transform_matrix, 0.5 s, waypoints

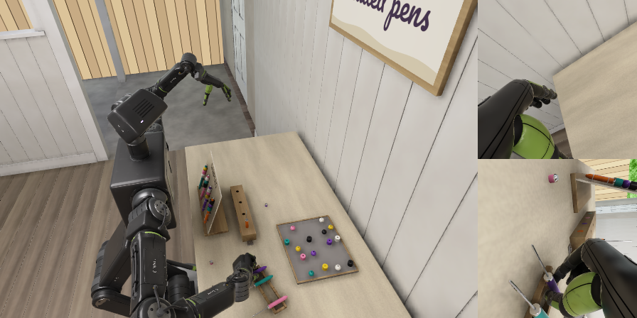R 339 -273 20, 61 19 -77, -29 96 0, 2, tips 15 34 124, 16 58 126, 7 43 74, -10 41 66, -21 39 59. L 338 431 348, 0 0 -100, -99 -10 0, 96, tips 15 12 123, 21 -106 124, 4 -106 125, -13 -107 122, -28 -104 102. Base. Camera 205 -893 1035, 13 78 -62, 98 -20 -5
right matrix: -0.735 -0.290 0.613 0.339 -0.220 0.957 0.189 -0.273 -0.641 0.004 -0.767 0.020; gripper: 0.002; thumb: 0.015 0.034 0.124; index: 0.016 0.058 0.126; middle: 0.007 0.043 0.074; ring: -0.010 0.041 0.066; little: -0.021 0.039 0.059
left matrix: 0.101 -0.995 0.002 0.338 -0.995 -0.101 0.001 0.431 0.000 -0.002 -1.000 0.348; gripper: 0.096; thumb: 0.015 0.012 0.123; index: 0.021 -0.106 0.124; middle: 0.004 -0.106 0.125; ring: -0.013 -0.107 0.122; little: -0.028 -0.104 0.102
base: 0.000 0.000 0.000

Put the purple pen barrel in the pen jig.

right matrix: -0.735 -0.290 0.613 0.340 -0.220 0.957 0.189 -0.272 -0.641 0.004 -0.767 0.032; gripper: 0.001; thumb: 0.016 0.048 0.120; index: 0.018 0.042 0.120; middle: 0.007 0.044 0.069; ring: -0.010 0.041 0.061; little: -0.020 0.040 0.054
